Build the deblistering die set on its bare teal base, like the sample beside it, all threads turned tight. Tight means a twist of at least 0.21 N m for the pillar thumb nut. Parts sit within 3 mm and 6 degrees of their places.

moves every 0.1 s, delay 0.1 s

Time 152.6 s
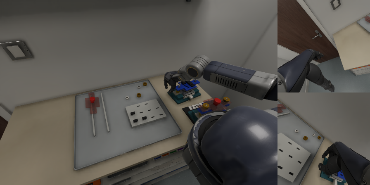C544 R533617370499600501464499593010t515529624i515565626m507543572r490540566l478540559e605551298 L359565236500600500556500417096t515512623i521394624m504394625r487393622l472396602e392567161 E466544

R460513465500502500500m500500502e493506518
R461514466l500499501e490514523
R463516467499501500500e487518527
R465518468499501500500e483522530
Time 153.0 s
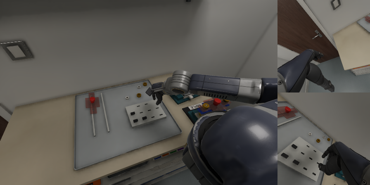C544 R518624357500600501466499594010t515529624i515565626m507543574r490540566l478539559e601556307 L359566236500600500556500417096t515512623i521394624m504394625r487393622l472396602e393567161 E466544

R470518472500502500500e483524529
R477518479l501500500
R487517488
R495515495
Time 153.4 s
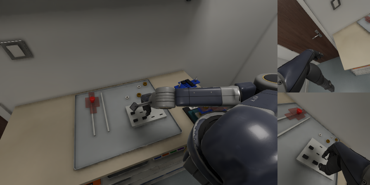C544 R507631348500600501467499595010t515529624i515565626m507543574r490540566l479539560e594565316 L359565236500600500556500417096t515512623i521394624m504394625r487393622l472396602e393567161 E466544

R500509498
hold
hold
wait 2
R501500500
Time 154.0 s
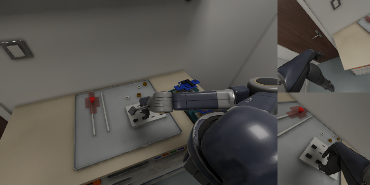C544 R507633348500600500467499595010t515529624i515565626m507543574r490540566l479539560e594567317 L359565236500600500556500417096t515512623i521394624m504394625r487393622l472396602e393567161 E466544

R502500500
R502500500
hold
hold
R501508499500499500500
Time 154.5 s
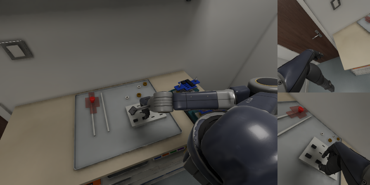C544 R507633348500600500467499595010t515529624i515565626m507543574r490540566l479539560e594567317 L359565236500600500556500417096t515512623i521394624m504394625r487393622l472396602e392567161 E466544

R501515499500498499500
R501516499
R500513499500499500500t500503500i500495500e498506501
Rt500504500i500494500
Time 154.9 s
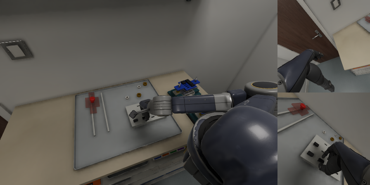C544 R507640348501600500465500594008t515530624i515563626m507543574r490540566l479539560e594571316 L359565236500600500556500417096t515512623i521394624m504394625r487393622l472396602e392567161 E466544

R501501500i500494500
R501500500t500504500i501494500
Rt500503500i501494500
Rt500504500i501494500
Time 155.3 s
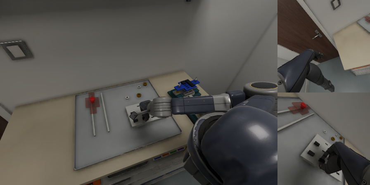C544 R507640348500600500465500594002t515534624i516558626m507543574r490540566l479539560e594571316 L359565236500600500556500417096t515512623i521394624m504394625r487393622l472396602e393567161 E466544

R501499499t500501499i500496498
R501494499t500506498i501492497m500500499r500500499l500500499
R501489499t501510496i502488495m500500497r500500497l500500497
R500486499t501512497l501500497
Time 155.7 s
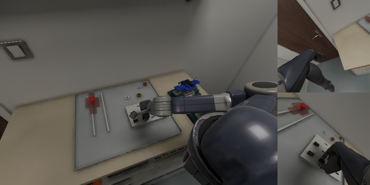C544 R507637348500600500465500594000t515534624i516556626m507544572r490540564l479539558e594570316 L359565236500600500556500417096t515512623i521394624m504394625r487393622l472396602e393567161 E466544

R500486499t501512497m500500497r500500497
R501491499m500500497r500500497l501501497
Rm500500497
Rm500500497r500500497
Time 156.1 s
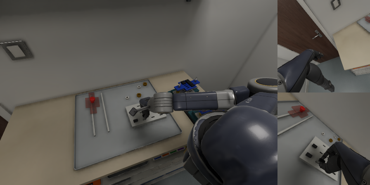C544 R507634348500600500465500594000t515535624i516556626m507544569r490540561l479540555e594567316 L359565236500600500556500417096t515512623i521394624m504394625r487393622l472396602e393567161 E466544

Rm500500497r500500497l500500498
R501498500
R504492503500499500500m500500497r500501497l500500498
R509485506
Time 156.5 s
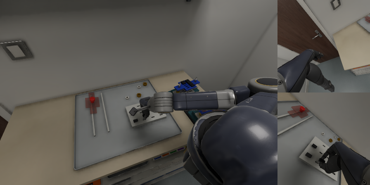C544 R508633349501600500465500594000t515535624i516556626m507544566r491540558l479540553e595566316 L359565236500600500556500417096t515512623i521394624m504394625r487393622l472396602e393567161 E466544

R518480513e512473485 Le500501500
R526477520t502511496m500501498r499501499l500501499
R533475526500499500500
R537475528500498501500
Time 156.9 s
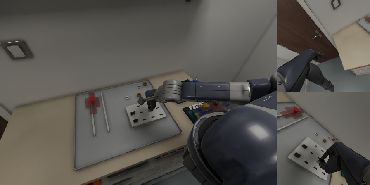C544 R518624357501600500464500593000t515535624i516556626m507545563r490542557l479541551e600554307 L359565236500600500556500417096t515512623i521394624m504394625r487393622l472396602e393567161 E466544

R539476530r500502499l500501499
R539477531500499500500e506480479
R539479531e504485484
R539481531500498500500e504495488
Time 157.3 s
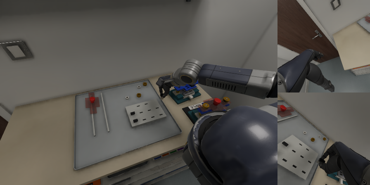C544 R535614371500600500462500593001t515535624i516556626m507545563r490543556l478542551e604545297 L359565236500600500556500417096t515512623i521394624m504394625r487393622l472396602e392567161 E466544

R540483531e504503492
R541484531
R541487531500498500500
R541491532e500515507
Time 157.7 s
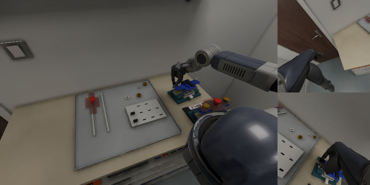C544 R555607387499600500460500592001t515535624i516556626m507545563r490543556l478542551e605549296 L359565236500600500556500417096t515512623i521394624m504394625r487393622l472396602e392567161 E466544

R541497532e497514513
R539504531501499499500e496517515
R532516524501498499500e496520514
R523524517e496521512
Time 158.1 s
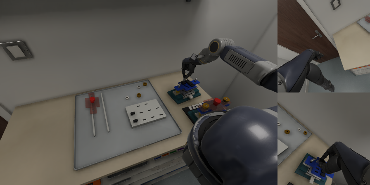C544 R568610398500600500458500591001t515535624i516556626m507545563r490543556l478542551e604557301 L359565236500600500556500417096t515512623i521394624m504394625r487393622l472396602e392567161 E466544

R513524508e498517506
R505519502e500510502
R501510499
hold
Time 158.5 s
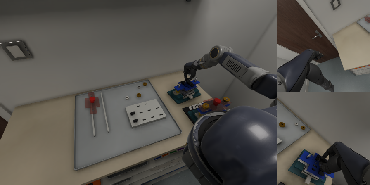C544 R572618400500600500458500591001t515535624i516556626m507545563r490543556l478542551e603562303 L359565235500600500556500417096t515512623i521394624m504394625r487393622l472396602e392567161 E466544

hold
hold
R500499499
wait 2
R499499498
hold
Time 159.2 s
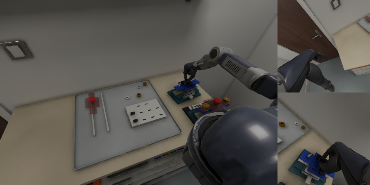C544 R572618400500600500458500591001t515535624i516556626m507545563r490543556l478542551e603562302 L359565236500600500556500417096t515512623i521394624m504394625r487393622l472396602e392567161 E466544

hold
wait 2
R501500500499501500500
R502501500
R501503499
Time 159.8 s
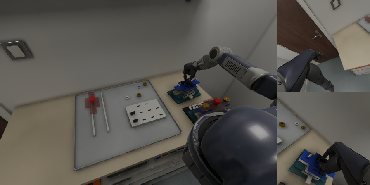C544 R572618400500600499459501591001t515535624i516556626m507545563r490543556l478542551e603562303 L359565236500600500556500417096t515512623i521394624m504394625r487393622l472396602e392567161 E466544

R500504499500500501500
R500504499
R501504499
R501504499
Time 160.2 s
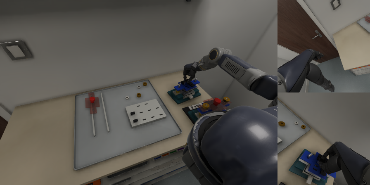C544 R572620400500600499459501591001t515535624i516556626m507545563r490543556l478542551e603563303 L359565236500600500556500417096t515512623i521394624m504394625r487393622l472396602e392567161 E466544

R500504499
R500504499
R500504499
R501504499
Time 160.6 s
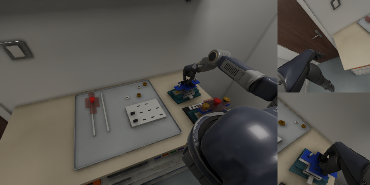C544 R572622400500600499459501591001t515535624i516556626m507545563r490543556l478542551e603564303 L359565236500600500556500417096t515512623i521394624m504394625r487393622l472396602e392567161 E466544

R501503499
hold
hold
R500500499t502508498i502492497
Rt501503499i501497499
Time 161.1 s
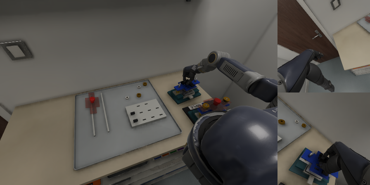C544 R572623400500600499459500591001t515535624i516556626m507545563r490543556l478542551e603565303 L359565236500600500556500417096t515512623i521394624m504394625r487393622l472396602e392567161 E466544

Rt500499500i500501500
R500498499
R499491499t500499500i499502500
R497483498t500497500i499503500
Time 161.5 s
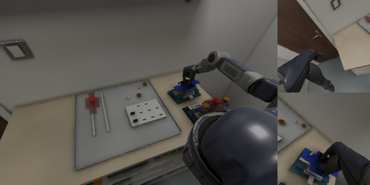C544 R572623400500600499459501591003t515533624i516557626m507545563r490543556l478542551e603564303 L359565236500600500556500417096t515512623i521394624m504394625r487393622l472396602e392567161 E466544

R488478492500501500500t500494500i499508499m500500502r500499502l500499501e502481497 Le500499500
R476478485m500497504r500496504l500498505
R465483478500501500500t500498500m500499507r500499505l500499504
R458491475500502500500i500502500m500500504r500499503l501498504e501479494
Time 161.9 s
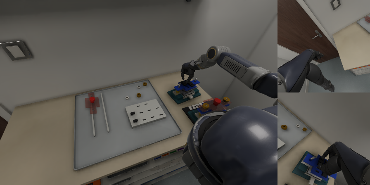C544 R564614396500600499460501591011t515528624i515564625m507543566r490541558l478540553e604557301 L359565236500600500556500417096t515512623i521394624m504394625r487393622l472396602e392567161 E466544

R454497474m499500503r500501505l501499504e498479499
R454501474500501500500m499500502l501499504e496481503
R454504474500501500500l500501503e494484507
R455506474500502500500m500500502r500500502l500500502e492486511
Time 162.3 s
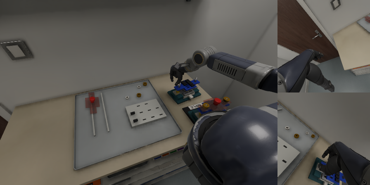C544 R545614385501600499462501592011t515528624i515566625m506543570r490541564l479539558e602548302 L359565236500600500556500417096t515512623i521394624m504394625r487393622l472396602e392567161 E466544

R455508474m500500502l500500501e490490515
R455509474500502501500m500500502r500499501e488495519
R456510474m500500502r500499501e485499523
R456511474m500500502
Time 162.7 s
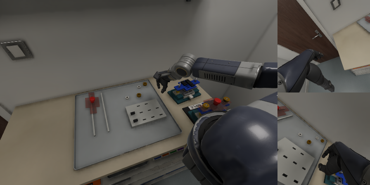C544 R525617374500600500464500593011t515528624i515566625m506543572r490541565l478539559e597545310 L359565236500600500556500417096t515512623i521394624m504394625r487393622l472396602e392567161 E466544

R456512475500502500500
R457513475m500501502
R458515476500502501500m500501501e472516533
R460517477e469517532
